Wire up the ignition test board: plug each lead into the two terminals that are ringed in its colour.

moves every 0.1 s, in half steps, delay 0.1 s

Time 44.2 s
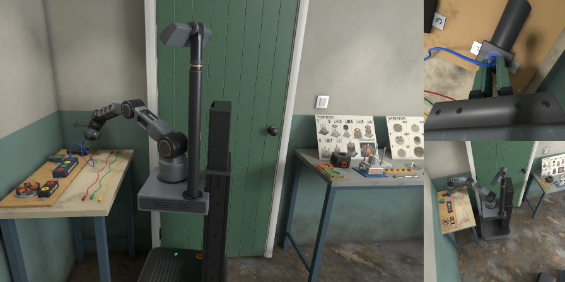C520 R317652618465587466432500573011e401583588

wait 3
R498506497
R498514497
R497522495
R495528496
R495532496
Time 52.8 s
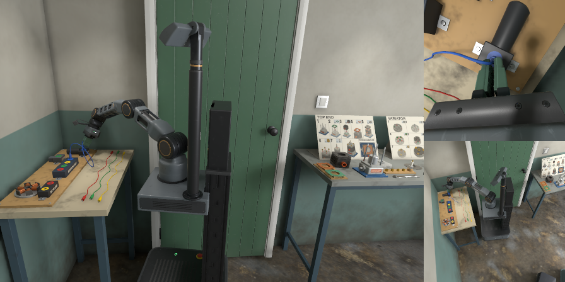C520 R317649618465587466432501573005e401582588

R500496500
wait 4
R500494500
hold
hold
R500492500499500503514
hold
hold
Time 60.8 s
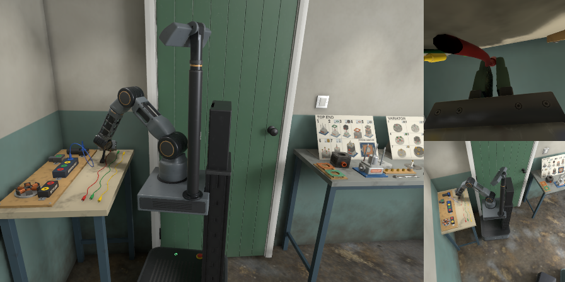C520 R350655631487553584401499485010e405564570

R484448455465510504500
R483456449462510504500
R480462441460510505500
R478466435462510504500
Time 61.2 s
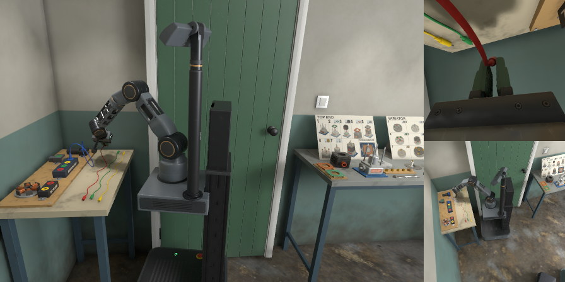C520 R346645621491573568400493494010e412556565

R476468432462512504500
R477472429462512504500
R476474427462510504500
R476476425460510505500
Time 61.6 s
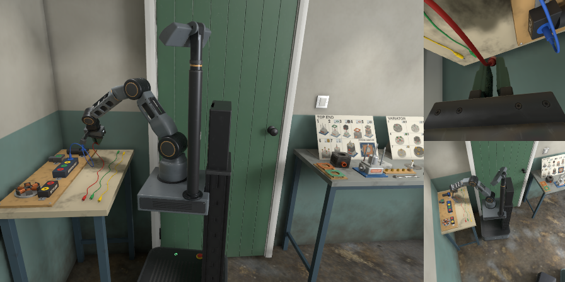C520 R341638606493589546401490505010e415552562

R475480423460510505500
R475482423462512504500
R476484420462512504500
R474486418461510502500
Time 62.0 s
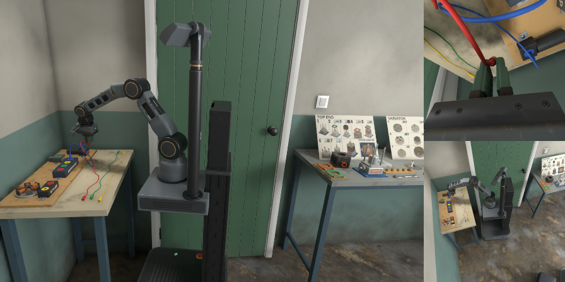C520 R335633587492598516402489517010e415552559

R476488420461510502500
R474492421462512504500
R474496421462512504500
R477500422462510504500
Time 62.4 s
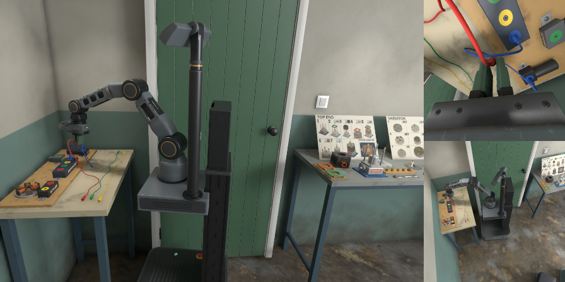C520 R330631572489599493404492526010e414553558

R476504425462510504500
R477510426461512502500
R479520430461512502500
R481530436463510503500
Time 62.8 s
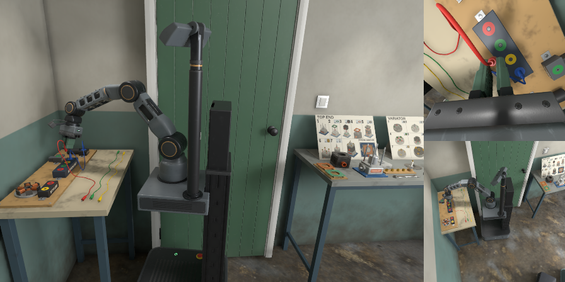C520 R325631556485593466406497535010e411555557

R485546452477508501500
R489554469490504499500
R496548483
R500534493
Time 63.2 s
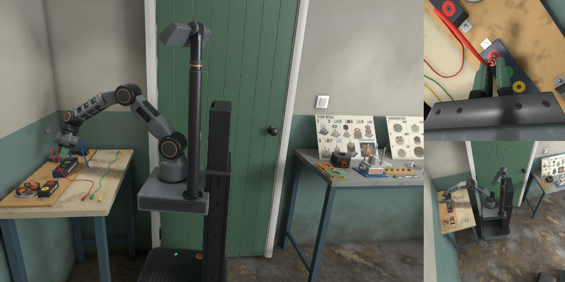C520 R321642546482587454408502539010e405560557

R502518499
hold
hold
hold
R503506501501500502500
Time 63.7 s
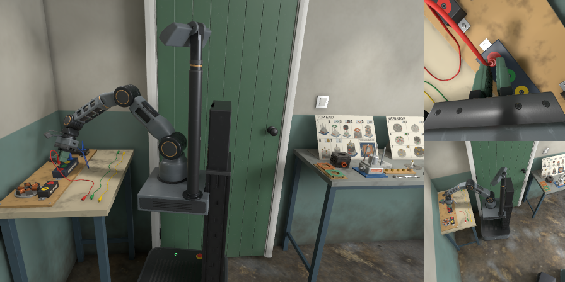C520 R322644546482587454408502539010e404561557

R504512499
R503514501
R500512500
R500508500
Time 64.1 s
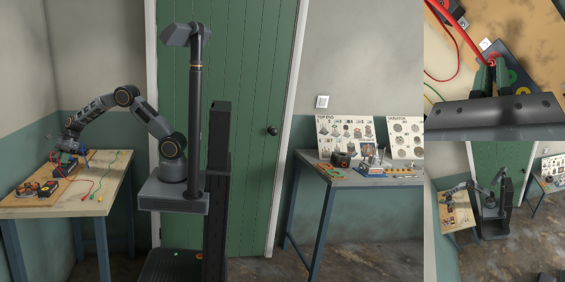C520 R322646546482587454408501539010e404561557

R500506500
R500506500
R500508500
R500506500
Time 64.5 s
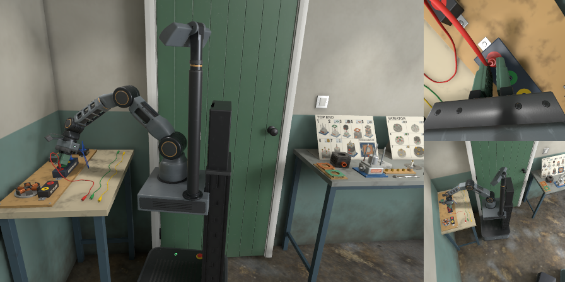C520 R322648546482587454408501539010e404561557

R500508500
hold
hold
R500510500
R499518498
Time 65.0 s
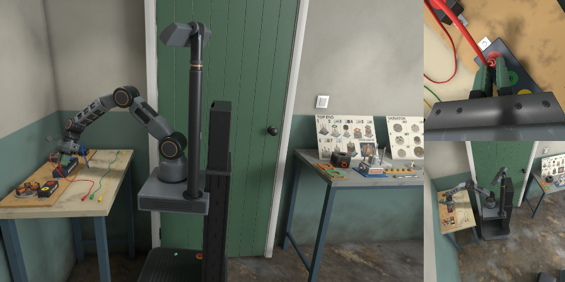C520 R322648546482587454408501539010e403562557

R499526498
R498528497
R499528498
R499522498
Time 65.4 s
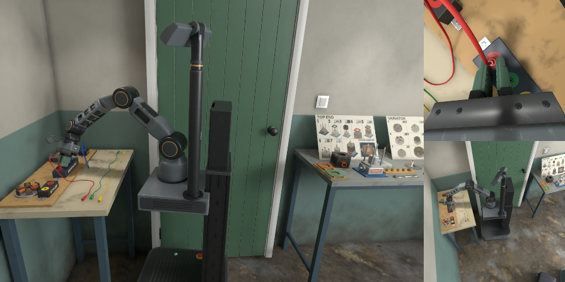C520 R322651546481586453408501539010e402563557

R499518498
R499512498
R498506501
R498500501
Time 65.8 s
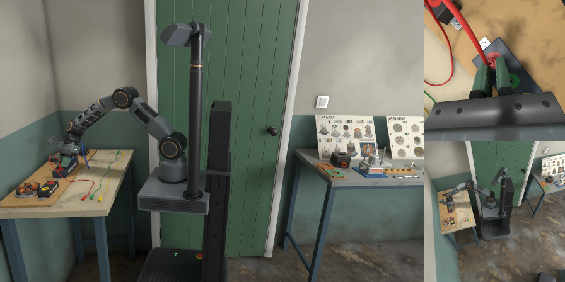C520 R322651546481586453408501539010e402563557

R498498501
R498496501
hold
hold
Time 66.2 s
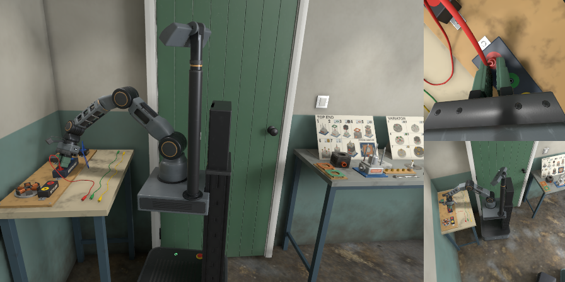C520 R322651546482587454408501538011e402563557

R498496501501502502510
R498496501501502502508
hold
hold
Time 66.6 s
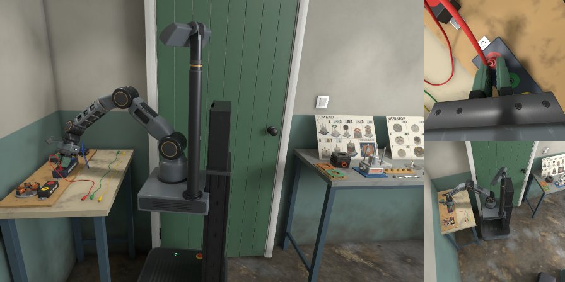C520 R322651546481587455408501539014e403562557

hold
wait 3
R505478504
R509454506
R516430506498504497500
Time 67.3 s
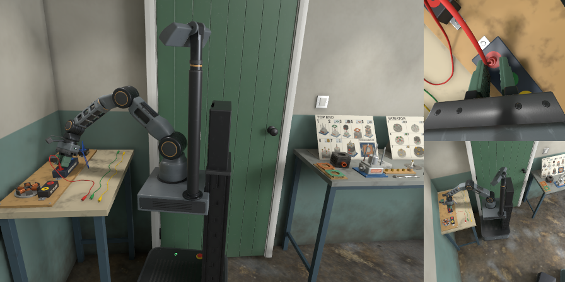C520 R323648547481587455408500539019e405560557

R523422502496508491500
R529432493496516483500
R532452486496522476500
R531470482494526473500
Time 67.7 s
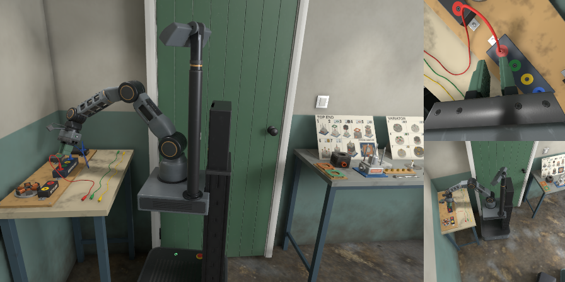C520 R328633546484588454412509547019e412553556

R530478480494526473511
R530484477494526473500
R529488476494526473500
R529492476494526473500
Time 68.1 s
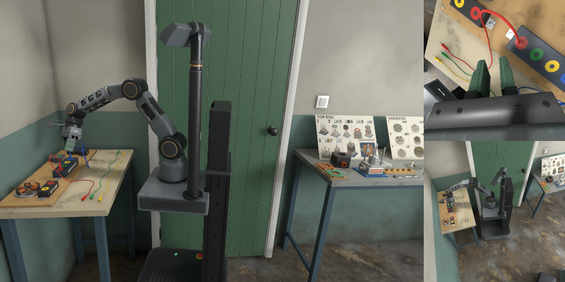C520 R335628541493588453427528563019e416551554

R530494473494526473500
R530498473495526474500
R530500473495526474500
R529502471494526473500
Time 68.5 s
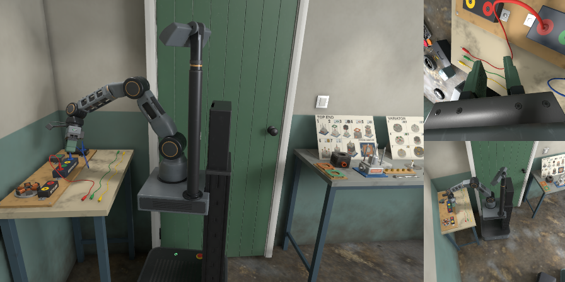C520 R341627536500587450448543574030e418549552

R529502471494526473500
R529504471494526473500
R529506471494526473500
R528508469494526473500
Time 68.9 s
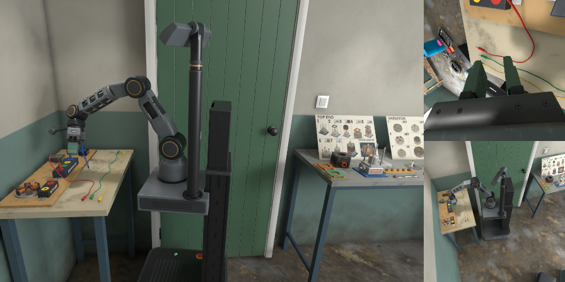C520 R347628530506584446470553579030e419548551

R526508471495526474500
R526510471495526474500
R526510471494526473500
R524510472492526474500
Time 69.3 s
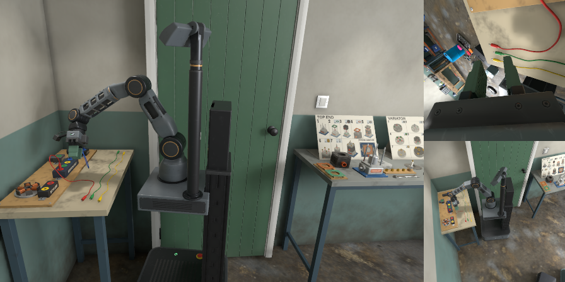C520 R352630524512580441498559581030e420548550

R524512472493526476500
R524512472495526474500
R522514471494526473500
R520514472494526473500
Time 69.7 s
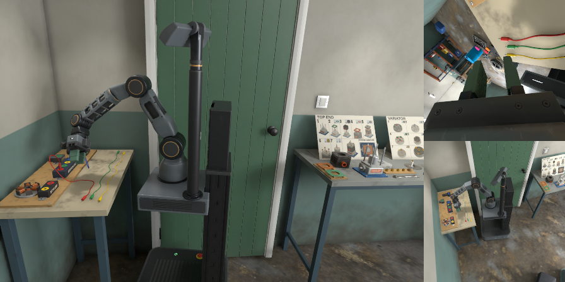C520 R358632517514575435525560576030e421547548

R521516474494528473500
R521514474495528474500
R521516474495526474500
R519516475494526473500
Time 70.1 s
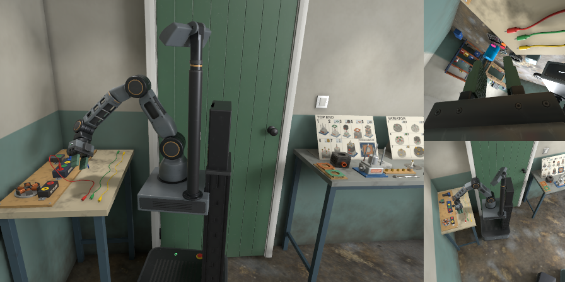C520 R363636511515568429554555564030e421547547

R518516476494526473500
R516516477494526473500
R516518477495526474500
R514518478493526476500
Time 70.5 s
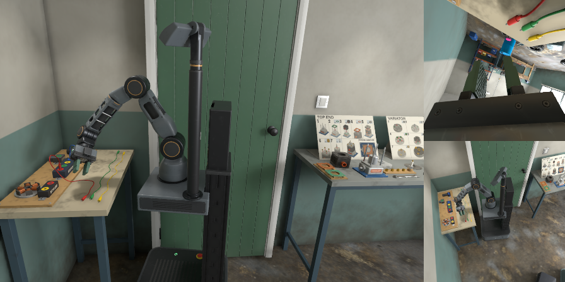C520 R366639506514563424573545551030e420548546

R513518479492526474500
R512518482494526473500
R511520483495526474500
R509520484495528474500
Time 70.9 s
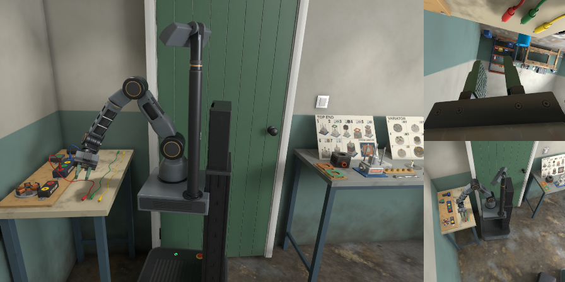C520 R369643502510557419589531533030e418549545

R507520486495528474500
R507520488495526474500
R506520491495524474500
R503518493494522477500
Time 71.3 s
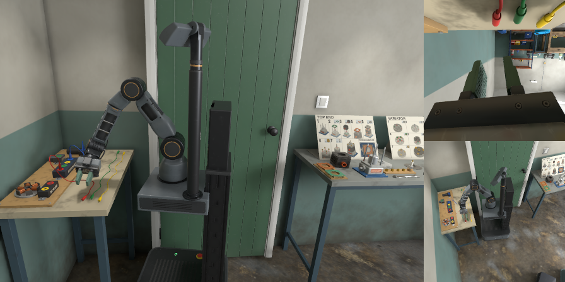C520 R371647498504553415598514513030e416550544

R501516494496518483500
R501518497498510489500
R502520499499504496500
R500514500
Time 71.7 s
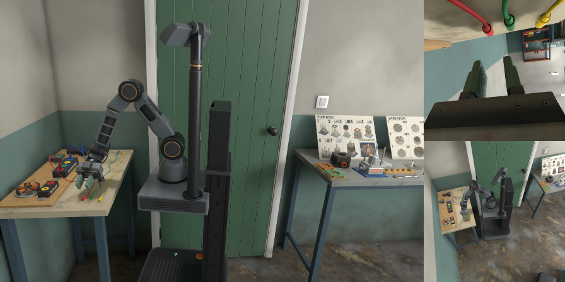C520 R372651497499550414600500499030e413552544

hold
hold
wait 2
R499508498500500500492
R499516498500498500500
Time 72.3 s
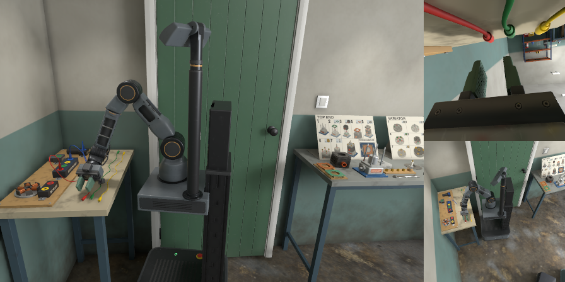C520 R372653497499550414600500499030e412553544

R499526498
R500530500
R500526500
R500520500
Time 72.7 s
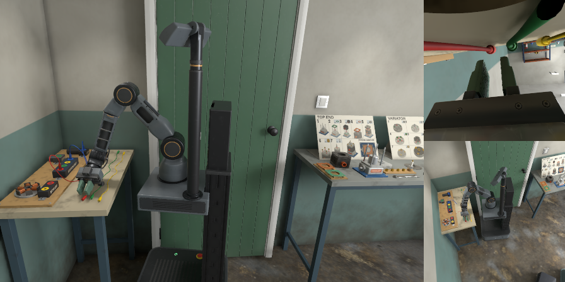C520 R371658497500550413600500500022e408557543

R500514500
R500508500
hold
R501502502500500500479
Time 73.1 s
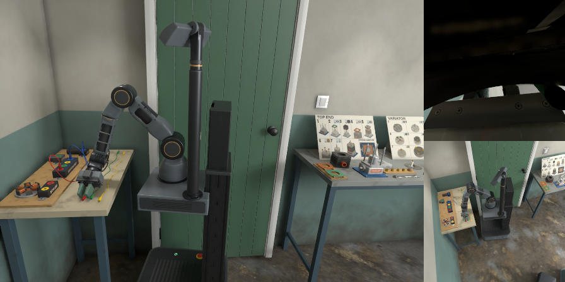C520 R371661497500550413600500500021e406559543

hold
hold
R500502500
hold
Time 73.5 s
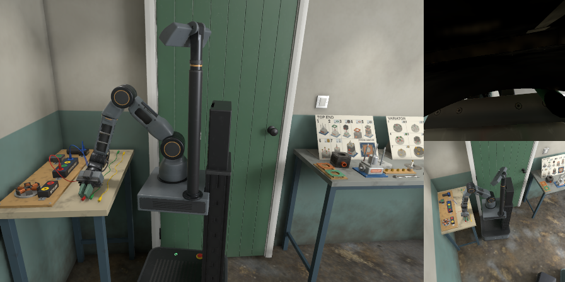C520 R371661497500550413600500500011e406559543

hold
hold
hold
R497484499503498501500
R494468499509496503500
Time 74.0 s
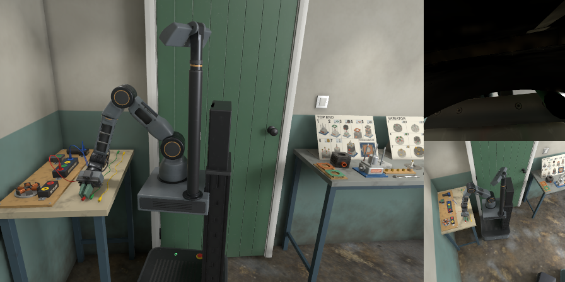C520 R371661497500550414600500500010e406559543

R488460501519494507500
R484462501528490510500
R478466503534488511500
R476472504534490511500
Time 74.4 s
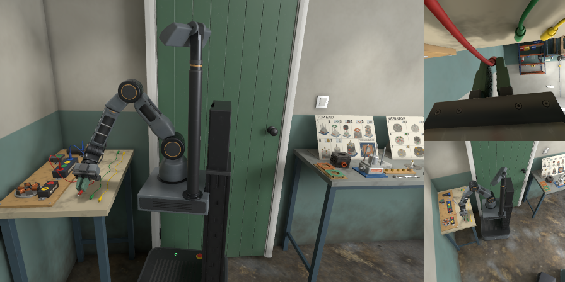C520 R369653497502564423600505507010e414552542

R473476506534490511500
R470478506534488511500
R470480506534488511500
R468482507534490511500
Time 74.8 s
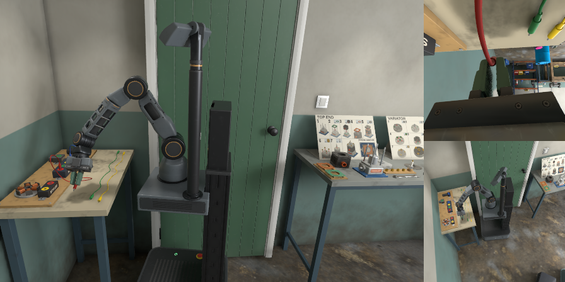C520 R362648498501581442598510517010e420548540

R467484508534490511500
R465486509534488511500
R465488509535488513500
R465488509535488513500
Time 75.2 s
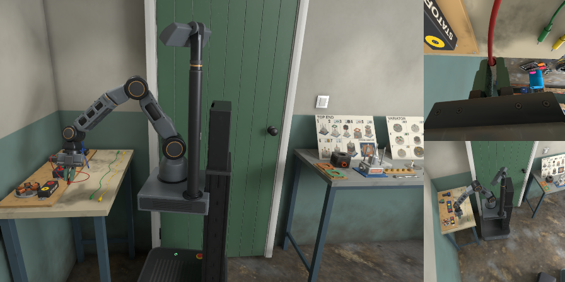C520 R355645500498593464595513528010e422548537

R466488511534488511500
R465490512534488511500
R465494512534490511500
R463494510535490513500
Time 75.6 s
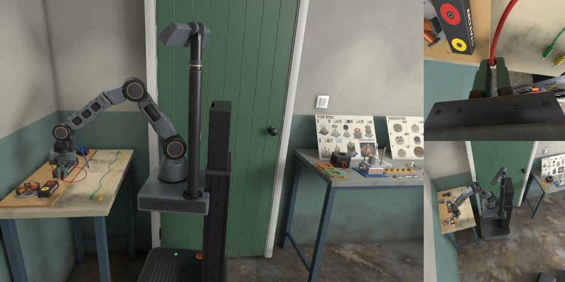C520 R347642502492599488591512540010e420549534

R465494512535488513500
R463494513534488511500
R465498512534488511500
R466500511534488511500
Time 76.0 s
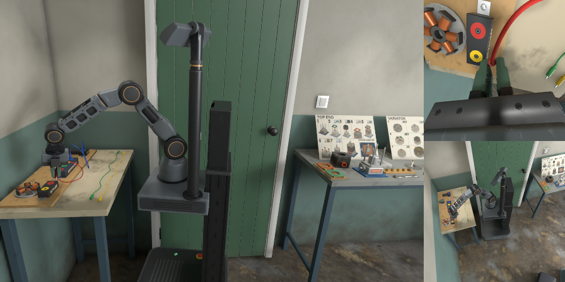C520 R339641505483598513586508550010e417552529

R467500512535490513500
R469504511534490511500
R473508511528490510500
R478510507520492508500
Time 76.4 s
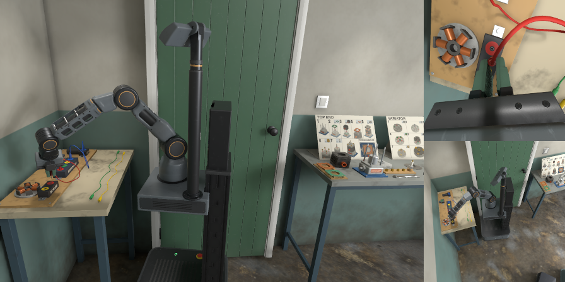C520 R332642507473590534581502558010e413557525

R486516507511496505500
R491520504
R496514501
hold
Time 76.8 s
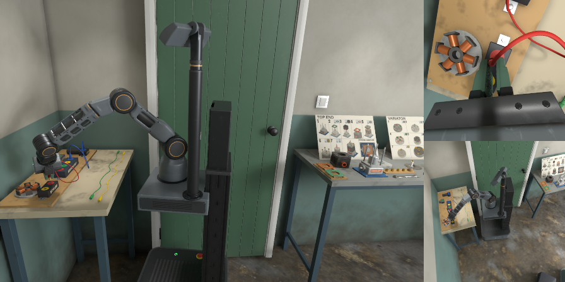C520 R329645508470587540580500560010e410560522

hold
hold
hold
R501500502
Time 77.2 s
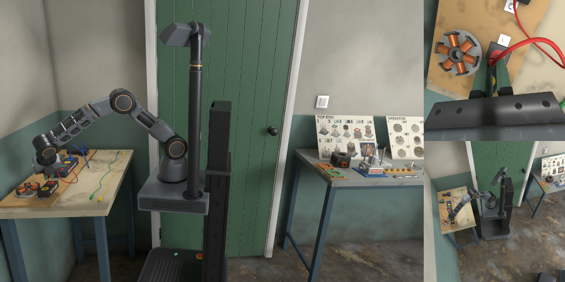C520 R329645508470587540580500560010e410560522

hold
hold
hold
hold
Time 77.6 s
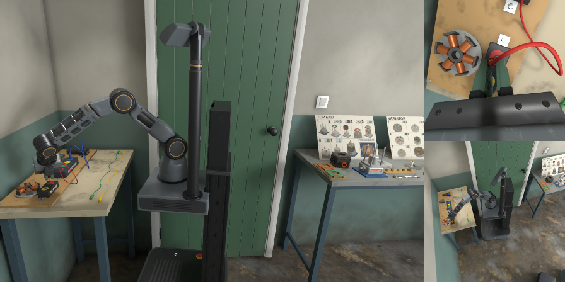C520 R329645508470587540580500560010e410560522

hold
hold
hold
hold
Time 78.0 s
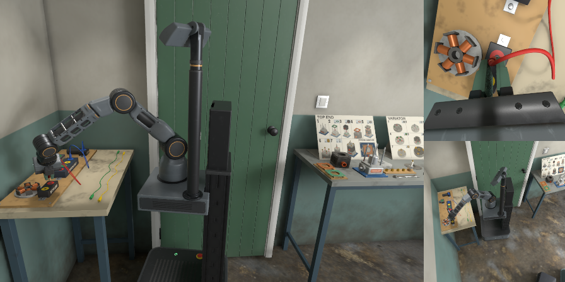C520 R329645508470587540580500560010e410560522

hold
hold
hold
hold
